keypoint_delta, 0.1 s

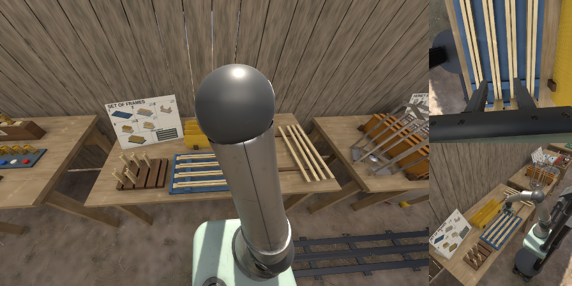R 70 570 426, 0 100 0, -7 0 100, 41. Base. Camera 761, 0 77 64, 100 0 0

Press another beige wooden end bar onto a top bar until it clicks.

R446500504500500499499500499 B500500500
